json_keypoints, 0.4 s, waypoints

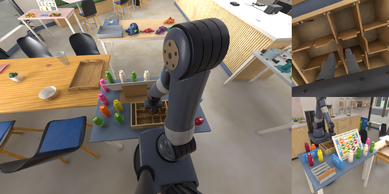R 307 66 949, 0 0 -100, -2 -100 0, 24. Base. Head -6 57. Camera 10 146 1602, 54 -6 -84, -11 -99 0
{"arm": {"points": [307.2, 66.2, 1069.4, 307.2, 88.1, 949.4, 306.3, 43.8, 949.5]}, "base": [0.0, 0.0, 0.000], "head": [-0.108, 0.999]}

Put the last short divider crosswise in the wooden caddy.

{"arm": {"points": [329.0, 30.9, 1151.0, 332.2, 52.7, 1031.0, 326.0, 8.8, 1031.0]}, "base": [0.1, 0.0, 0.000], "head": [-0.109, 0.998]}
